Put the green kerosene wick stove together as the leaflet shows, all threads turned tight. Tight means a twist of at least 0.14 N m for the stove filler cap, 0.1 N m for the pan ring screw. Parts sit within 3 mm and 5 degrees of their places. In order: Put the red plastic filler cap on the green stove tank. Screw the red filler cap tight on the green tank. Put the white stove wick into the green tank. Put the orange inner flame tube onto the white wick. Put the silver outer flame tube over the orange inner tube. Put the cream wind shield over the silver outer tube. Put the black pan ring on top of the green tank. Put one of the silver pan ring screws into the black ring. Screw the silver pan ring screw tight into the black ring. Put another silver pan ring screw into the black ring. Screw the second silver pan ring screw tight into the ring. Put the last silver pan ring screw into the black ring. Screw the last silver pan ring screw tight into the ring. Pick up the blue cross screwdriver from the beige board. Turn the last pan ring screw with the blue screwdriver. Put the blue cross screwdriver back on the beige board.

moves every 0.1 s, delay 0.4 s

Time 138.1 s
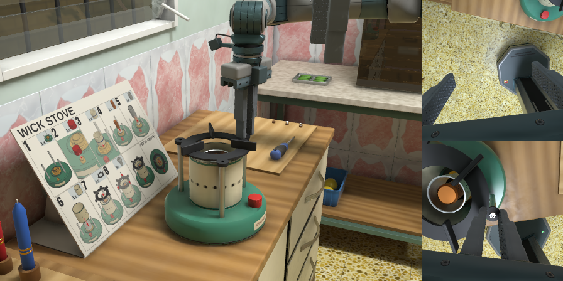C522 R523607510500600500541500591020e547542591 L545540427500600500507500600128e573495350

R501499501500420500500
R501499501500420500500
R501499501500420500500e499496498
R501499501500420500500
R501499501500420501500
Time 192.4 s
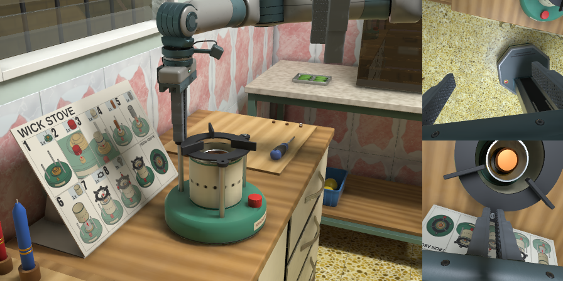C522 R485607505500600500457500410010e540540570 L545540427500600500507500600128e573495350

R502500501499581500500
R502500501499581500500
R502500501500581500500
R502500501500580500500e500505496
R502500501500580500500
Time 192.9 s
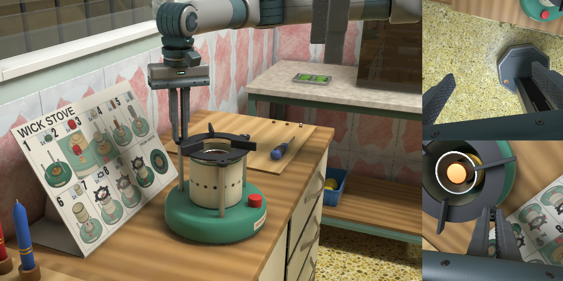C522 R485607505500600500400500504010e540541570 L545540427500600500507500600128e573495350

R502500501500581500500
R502500501500581500500
R502500501499581500500e500507497
R502500501499581500500
R502500501499581500500
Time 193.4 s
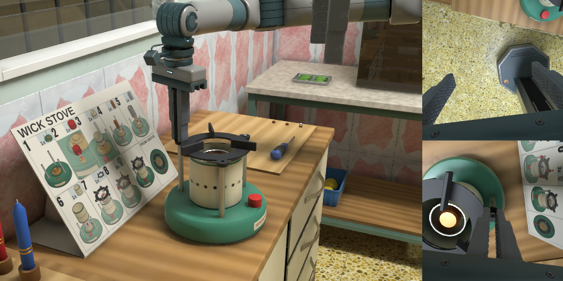C522 R485607505500600500445500583010e540543570 L545540427500600500507500600128e573495350

R502500501499581500500e500507497
R502501501500580500500
R502501501500580500500
R502501501500580500500
R502501501499581500500e500509496
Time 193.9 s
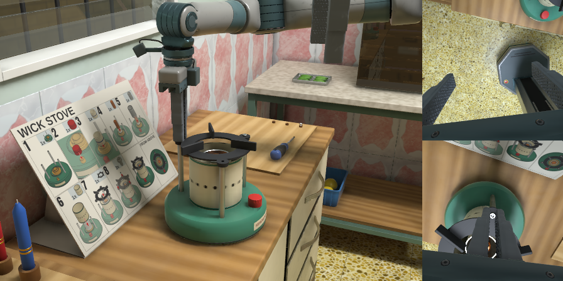C522 R485607505500600500546500589010e541545570 L545540427500600500507500600128e573495350

R502501501499577500500
R502501501499557500500
R502501501500534500500
hold
R502501501500506500497
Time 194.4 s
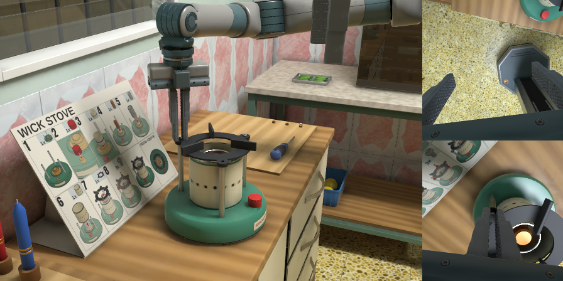C522 R485607505500600500600500504010e541548569 L545540427500600500507500600128e573495350

hold
hold
hold
hold
R502501501500499500510
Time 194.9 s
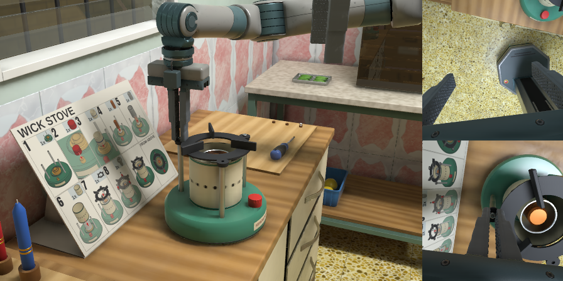C522 R485607505500600500594500465010e541549569 L545540427500600500507500600128e573495350

R502501501500499500509
hold
hold
R501501501500487500500
R501501501500465500500
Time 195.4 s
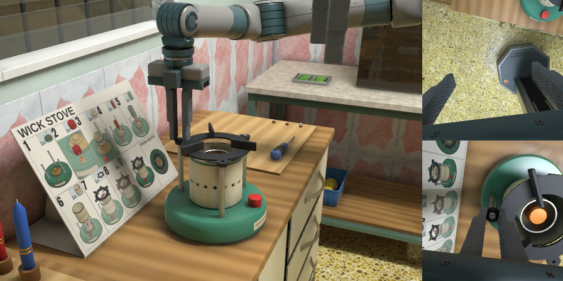C522 R485607505500600500593500464019e541549569 L545540427500600500507500600128e573495350

R501501501500443500500e498493498
R501501502500429500500
R501501503500423500500
R501501503500421500500
R501501503500420500500e499493500
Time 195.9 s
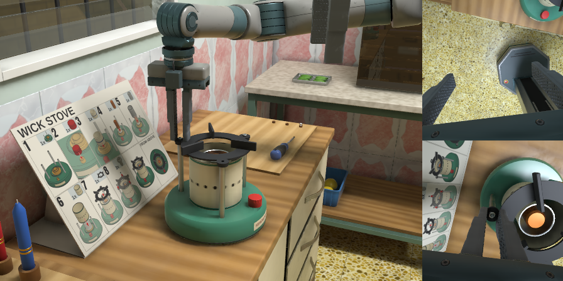C522 R485607504500600500600500490019e541548569 L545540427500600500507500600128e573495350

R500501502500420500500
R500501501500420500500
R501501501500420500500
R501501500500420500500e499494498
R501501500500419500500
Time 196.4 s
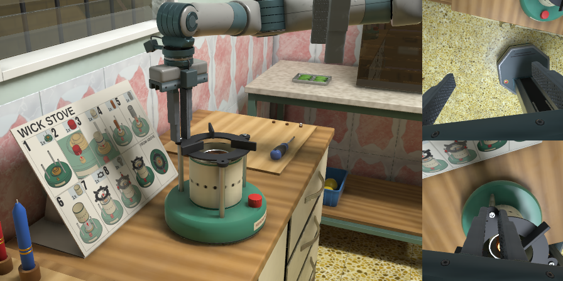C522 R485607505500600500559500580019e541545570 L545540427500600500507500600128e573495350

R502501500500419500500
R502501501500420500500
R502501501500420500500e499495498
R501501501500420500500
R501501501500420500500
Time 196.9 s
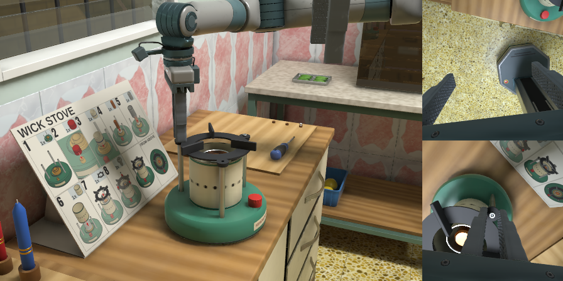C522 R485607505500600500459500591019e540543570 L545540427500600500507500600128e573495350

R502501501500420500500
R501501501500419500500e499497497
R501501500500419500500
R501501500500419500500
R502501500500420500500
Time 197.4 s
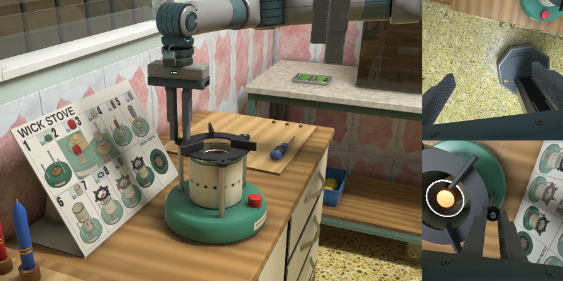C522 R485607505500600500400500499019e540541570 L545540427500600500507500600128e573495350

R502501500500420500500e499498497
R502501501500420500500
R502501501500432500500
R502501501500455500500
R502501502500477500493
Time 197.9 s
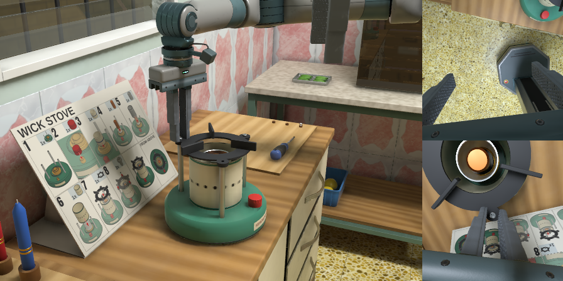C522 R485607505500600500443500418019e540540570 L545540427500600500507500600128e573495350

hold
R501501502500497500495
hold
R501501501
hold
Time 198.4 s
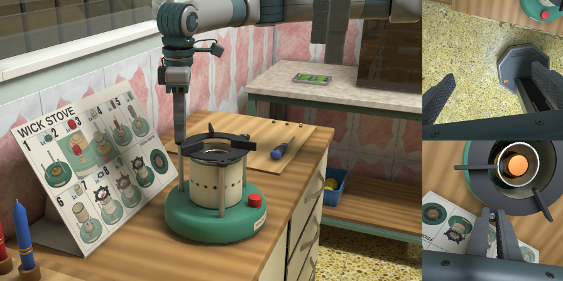C522 R485607505500600500500500400012e540539571 L545540427500600500507500600128e573495350

R501501501500513500497
R501501501500536500497e499500496
R501501501500558500497
R501501501500572500497
R501501501500578500497
R501501502500580500500e500505497
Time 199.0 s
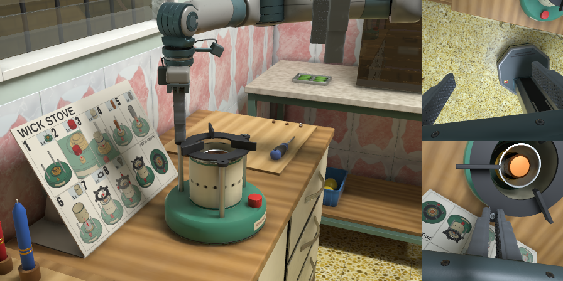C522 R485607505500600500496500400010e540539571 L545540427500600500507500600128e573495350

R501501502500581500500
R501501502500581500500
R501501502500582500500e500505497
R502501502500582500500
R502501502500582500500
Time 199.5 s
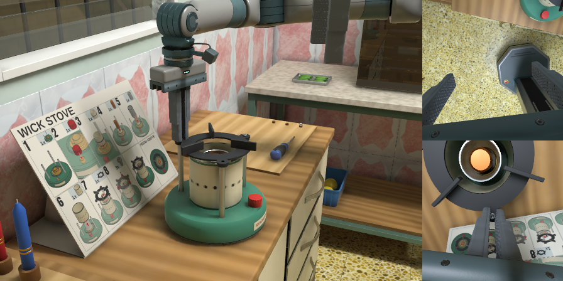C522 R485607504500600500412500452010e540540570 L545540427500600500507500600128e573495350

R502501502500581500500e500506497
R502501502500581500500
R502501502500581500500
R502501502500582500500e500505497
R502501502500582500500
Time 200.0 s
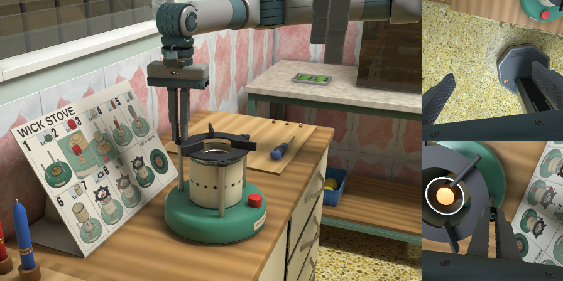C522 R485607504500600500410500544010e540542570 L545540427500600500507500600128e573495350

R502501501500582500497
R502501501500581500500
R502501501500581500500e501508497
R502501501499581500500
R502501501499582500497
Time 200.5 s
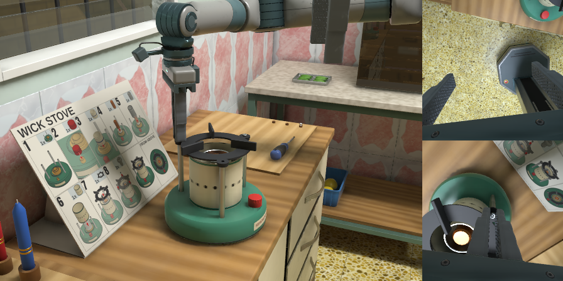C522 R485607505500600500494500600010e540543570 L545540427500600500507500600128e573495350

R502501501500582500500
R502501501500582500497e501509496
R502501501500581500497
R502501501500569500500
R502501501500547500500
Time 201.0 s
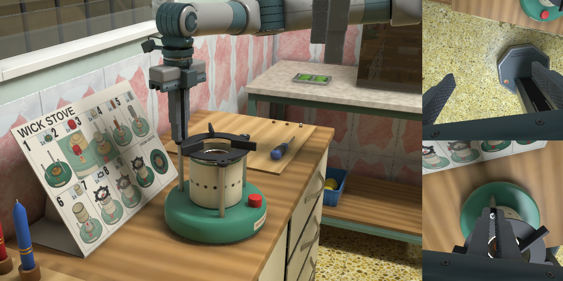C522 R485607505500600500584500554010e541547569 L545540427500600500507500600128e573495350

hold
hold
hold
R502501501500502500497
R502501502500501500497
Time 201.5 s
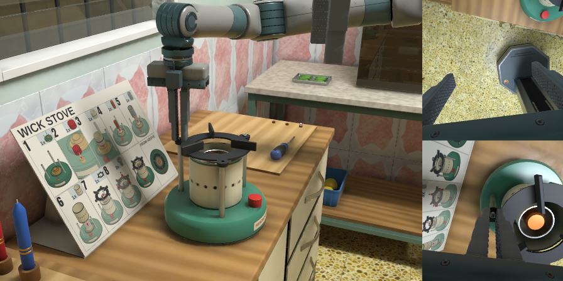C522 R485607505500600500595500470010e541549569 L545540427500600500507500600128e573495350

R502501502500501500497
R502501502500501500497
R502501501500501500497
R502501501500501500497
R502501501500501500497
R502501501500501500497
R502501501500501500497
R502501501500501500497
R502501502500500500512
hold
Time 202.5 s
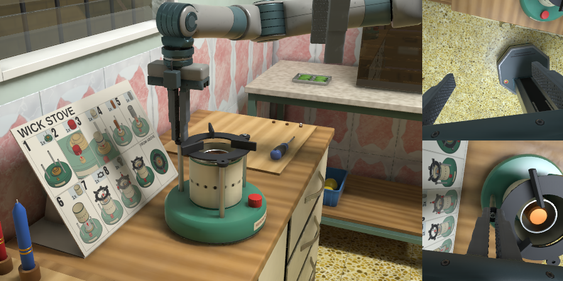C522 R485607505500600500594500465010e541549569 L545540427500600500507500600128e573495350

hold
R502501501500501500500
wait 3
R502492501
R502481501e498487499
R501460501
R502443504500499500508
R512443517500493500500
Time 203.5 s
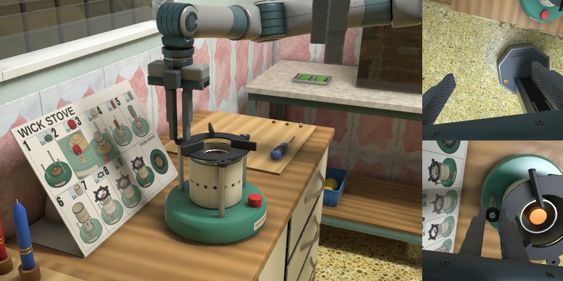C522 R485607505500600500594500465022e541549569 L545540427500600500507500600128e573495350

R523455532500486500500e506473536
R534479550500479500500e514481559
R541499561500474500500e522494571
R547515568500471499500e528506575
R549521570500469499500
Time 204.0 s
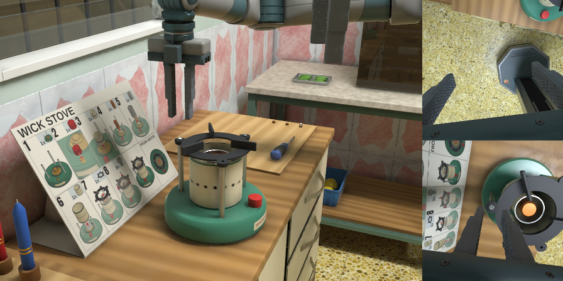C522 R489589509499600500596501472030e541540573 L545540426500600500507500600128e573495350

R550524569500468499500
R550525569500468499500
R550525569500468499500
R550525570500469499500
R549525570500469499500
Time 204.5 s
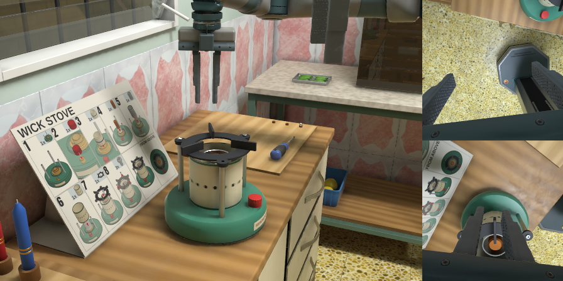C522 R504593532499600500600501506030e552540601 L545540427500600500507500600128e573495350

R550525570501469499500e560506559
R549524570501469499500e564503556
R549524569501469499500e567500552
R549524569500469499500e571500548
R549524568500468499500e574500544
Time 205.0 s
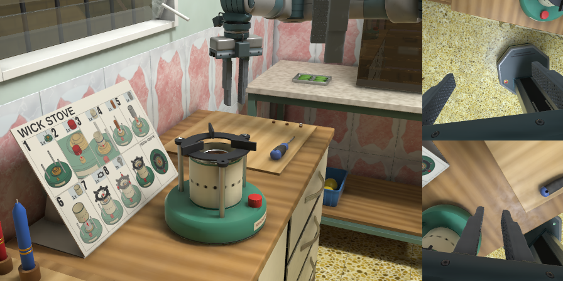C522 R525604560499600500587501550030e573546627 L545540427500600500507500600128e573495350

R549524568500468499500
R549524568501468499500
R549523569501469500500
R549523568501469500500
R549523568500469500500
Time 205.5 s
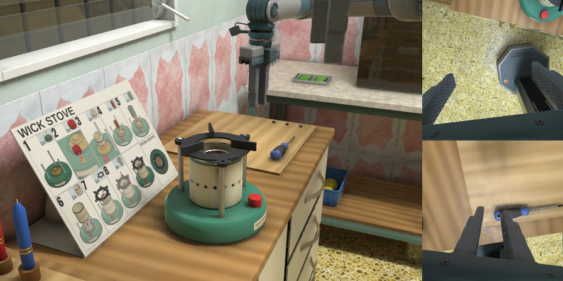C522 R541613584499600499562501578030e601545645 L545540427500600500507500600128e573495350

R549523568500469500500
R548523568501469500500
R548523568501469500500
R548524568501468500500
R547525567501469500500
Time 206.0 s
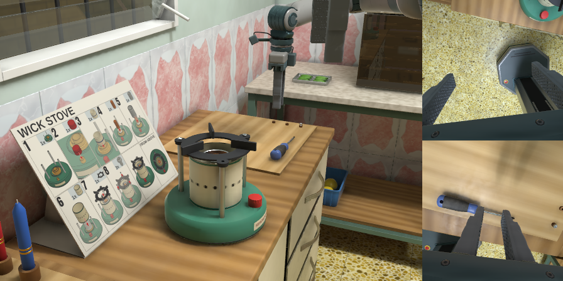C522 R562623612500600499521501598030e631540654 L545540427500600500507500600128e573495350

R542533559501473500500
R534542548501478500500
R523543530501486500500
R512537516
R505523506
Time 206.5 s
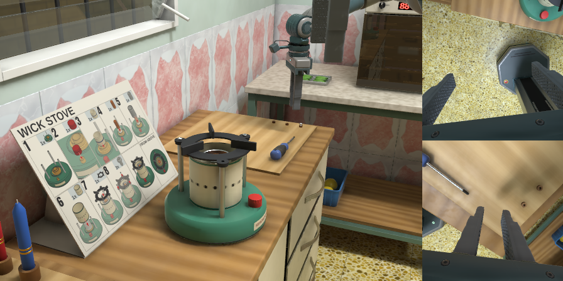C522 R578632635500600500485500599030e653530655 L545540427500600500507500600128e573495350

R502512501500499500500
hold
hold
hold
hold
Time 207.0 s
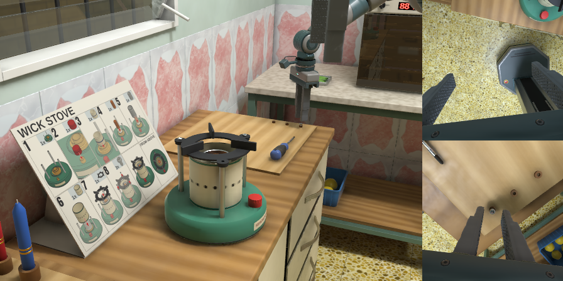C522 R584645643500600500473500596030e653531655 L544540427500600500507500600128e573495350

R501498499
hold
R501500499
R501504499
R501508499
R502511499
R502510499
hold
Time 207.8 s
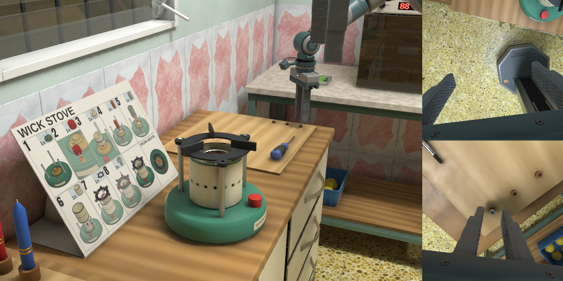C522 R584646643500600500473500596030e653531655 L545540427500600500507500600128e573495350

R501502499
hold
hold
hold
hold
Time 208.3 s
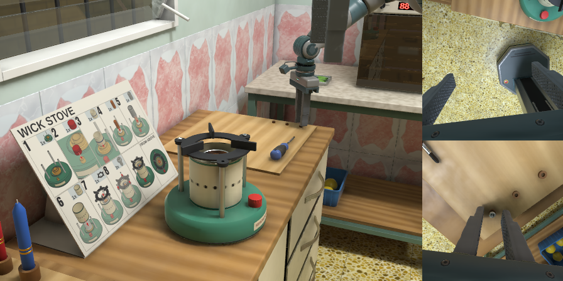C522 R584650643500600500473500596030e652532655 L545540427500600500507500600128e573495350

R500499498
R500499497
hold
hold
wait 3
R501498500
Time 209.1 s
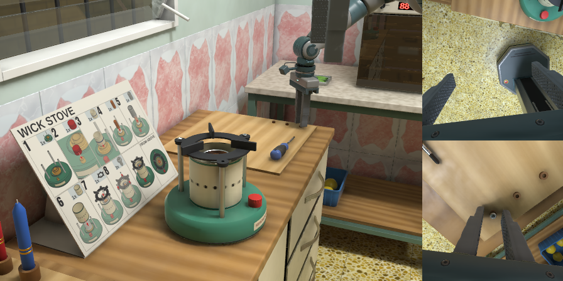C522 R584650642500600500473500596030e651532655 L545540427500600500507500600128e573495350

hold
R501498500500500500493
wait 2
R501499499501500501493
hold
R502499499500500500494
R501499499500500500500
R501499500500500500496
R501499499
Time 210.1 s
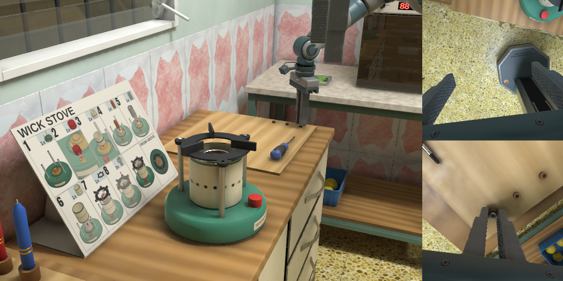C522 R584649642500600500473500596016e652532655 L545540427500600500507500600128e573495350

hold
R501498499
R501493499
R501487499
R501481499
R501480499
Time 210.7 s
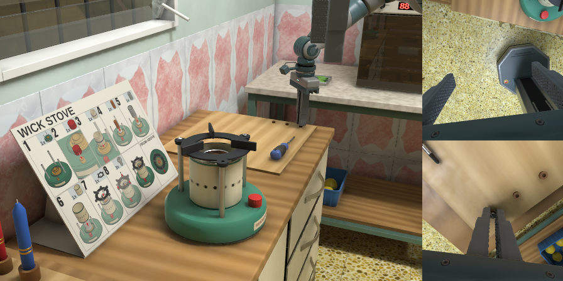C522 R584650642500600500473500596010e652532655 L545540427500600500507500600128e573495350

R501484499
hold
hold
hold
hold
